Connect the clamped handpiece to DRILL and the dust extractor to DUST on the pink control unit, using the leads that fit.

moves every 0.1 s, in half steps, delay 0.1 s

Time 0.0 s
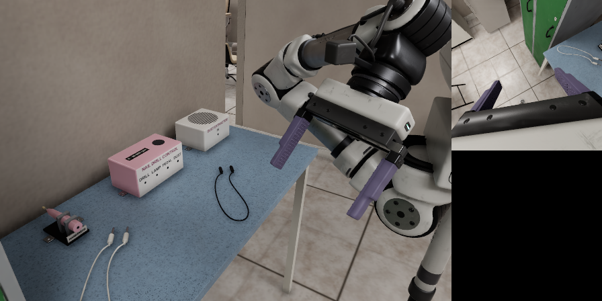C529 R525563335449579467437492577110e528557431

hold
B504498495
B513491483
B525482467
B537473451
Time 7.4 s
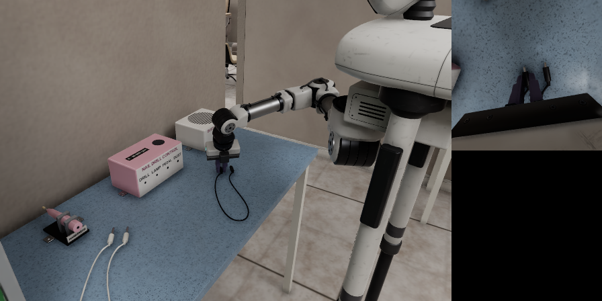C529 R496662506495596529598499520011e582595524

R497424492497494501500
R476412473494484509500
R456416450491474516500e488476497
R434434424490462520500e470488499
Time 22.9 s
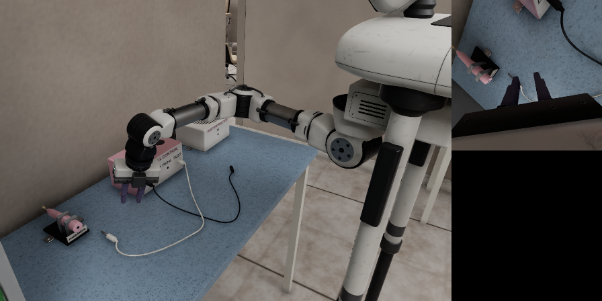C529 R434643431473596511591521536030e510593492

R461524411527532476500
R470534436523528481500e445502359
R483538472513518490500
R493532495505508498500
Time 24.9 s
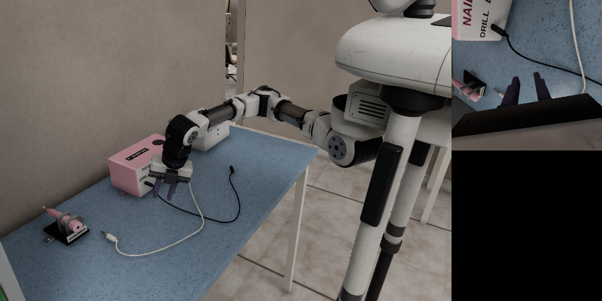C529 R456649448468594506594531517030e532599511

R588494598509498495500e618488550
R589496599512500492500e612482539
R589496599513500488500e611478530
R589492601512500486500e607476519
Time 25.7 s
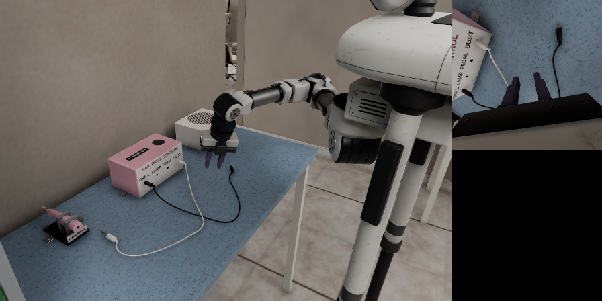C529 R494646490484596522597511521030e581590524

R571508585515502480500e567474495
R553530567510502485500
R526532543506502491500
R508528523
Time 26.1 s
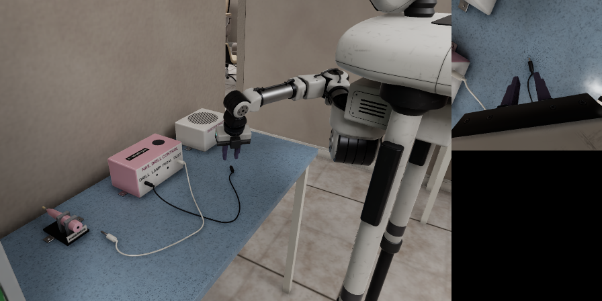C529 R505650505494595529598500521030e592588523

R500516506
hold
hold
R500500500
hold
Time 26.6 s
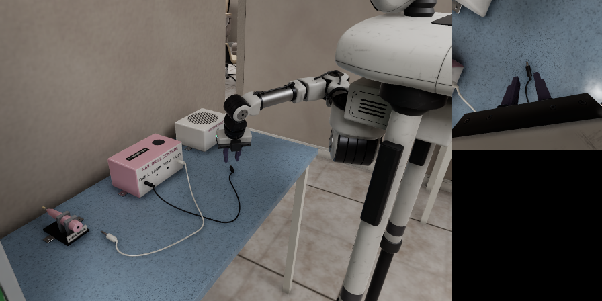C529 R505652505495595530598499520030e592589523

R500506500
R502514501
R503528503
R505542509
R504546510498500499500
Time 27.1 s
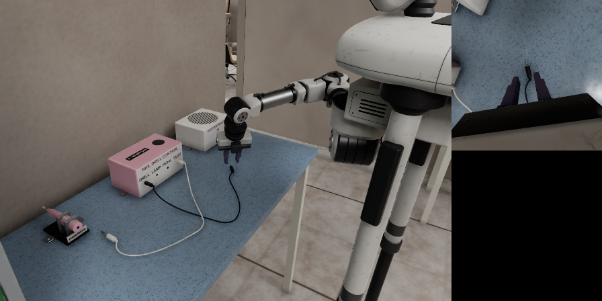C529 R506656506495595530598499520030e592592523

R501540509
R500528506
R498520506
R498512504
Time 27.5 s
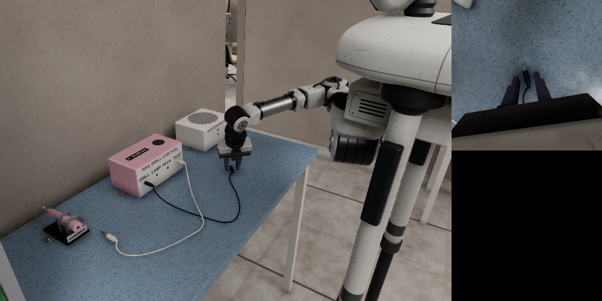C529 R506663507495596529598499520030e593595524

hold
hold
R500504500500500500470
hold
hold
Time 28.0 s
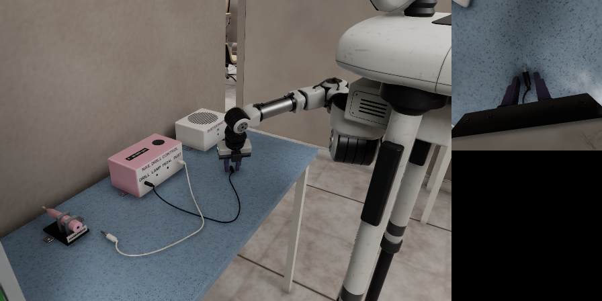C529 R506664508495596529598499520029e593596523

hold
R499504502
hold
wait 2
R499490502500498500500
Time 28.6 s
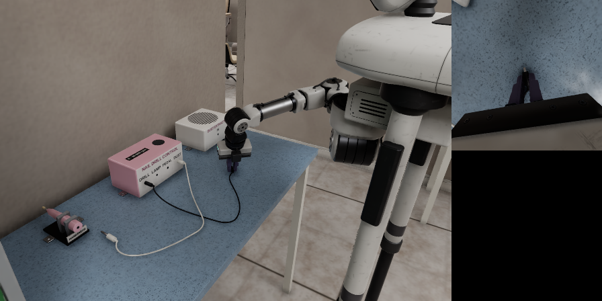C529 R506664508495596529598499521011e593596523

R499474502
R499446497500498500500e503466499
R496422490500496500500e496456498
R476412469497490503500e485456500
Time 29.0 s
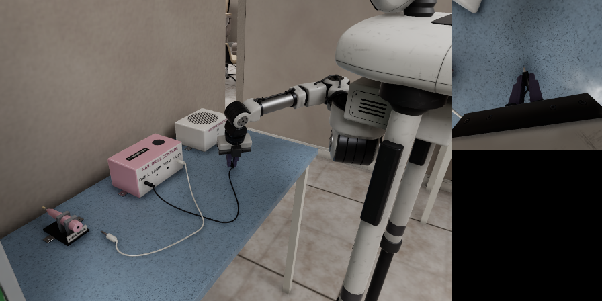C529 R506654507494596529597499522011e593590523

R452418442493484508500e464470503
R432436418490480513500e444486505
R421448403489478517500e427498505
R417462397489476517500e415504502
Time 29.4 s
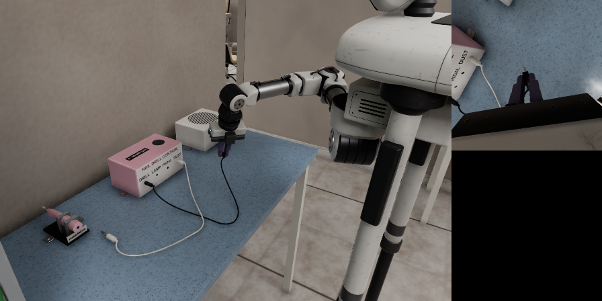C529 R494640493483596522594508534011e583586524

R415468395490476515500e409506500
R415474395490476513500e402502492
R415480395492476510500e394498485
R414486394494476509500e387496476
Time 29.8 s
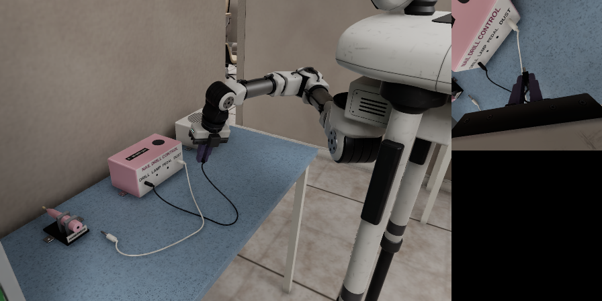C529 R479635474473595513587518546011e568586523

R415490395497476507500e387500469
R415496395498476506500e387500460
R417502395498476504500e387498450
R417510395502476501500e388498442
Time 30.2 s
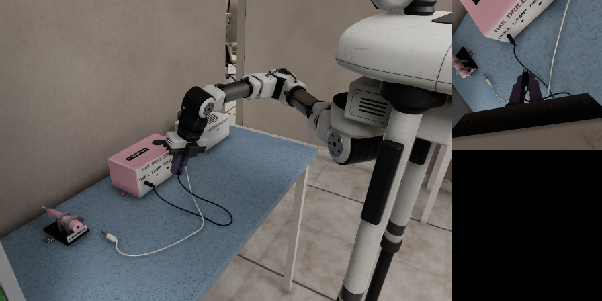C529 R462634453468595506577522560011e545586517

R419516396504478500500e390498432
R418520398507478499500e392502422
R420528399510480496500e394502410
R423536402513482494500e399504399
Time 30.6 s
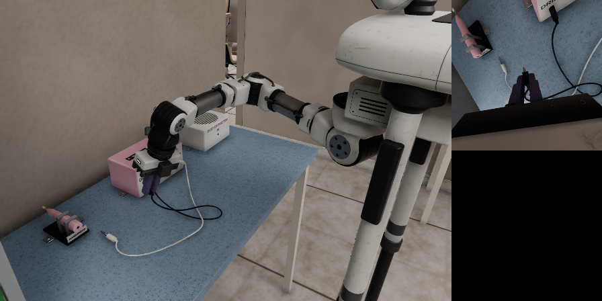C529 R446637432469595504567519572011e522585503

R424544406516482493500e405506388
R425546409516482492500e415510384
R424548417517484490500e426516379
R425548446514486493500e444520398
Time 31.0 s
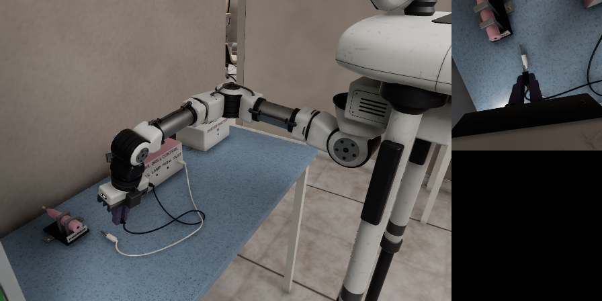C529 R430646413473596511558507581011e503587482

R429546478510488496500
R444534505
R464522514503496499500
R484510513
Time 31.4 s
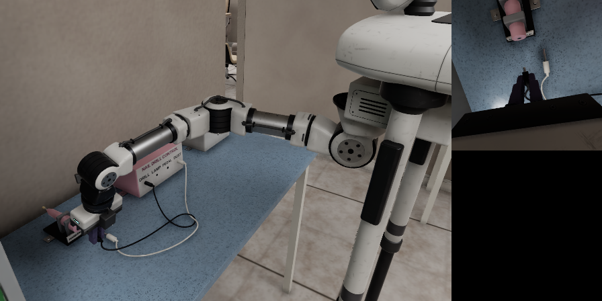C529 R418654408476596516553500585011e495591465

R495504507500500500500
R498500504
hold
hold
R493500506
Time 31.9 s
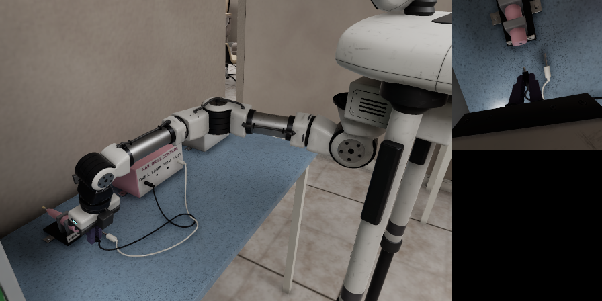C529 R416655410476596516552499585011e495592465

R484498513
R475498518
R472498521502500501500
R472500521
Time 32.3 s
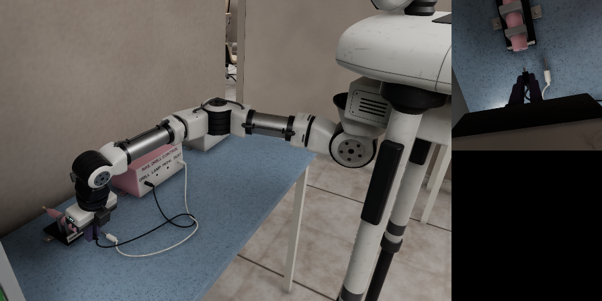C529 R413654412476596516552499585011e494592464

R474500517501500503500
R477500514
R482500512
R485500511
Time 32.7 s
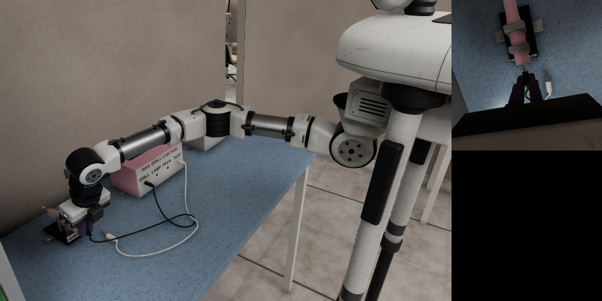C529 R409654415475595516552499585011e494593462

R483500510e496494490
R482500512
R480498513
R480500511
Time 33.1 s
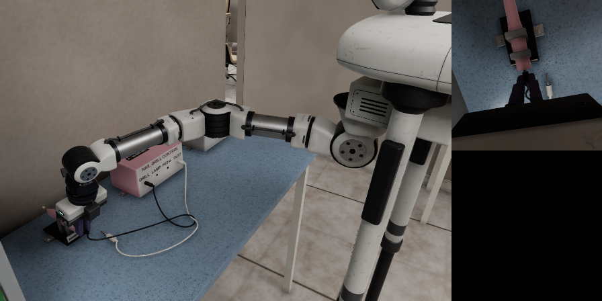C529 R407654417477596516552499585011e493593461

hold
R494500504
R500500500
hold
